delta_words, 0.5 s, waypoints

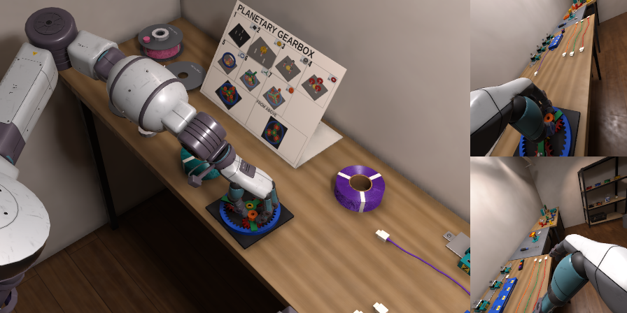R 219 869 324, 65 62 43, 54 2 -84, 119, tips 21 -14 152, 30 130 154, 6 130 155. L 44 1089 852, 0 100 2, -99 0 15, 15, tips 22 -42 152, 34 -78 154, 8 -76 154. Base. Camera 1143, 0 72 69, 100 0 0

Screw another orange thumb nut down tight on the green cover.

R right 0t500500500m500500500 L right 2 away 1 cw 36 close 14t501487496i499506498m500506498 B500500500
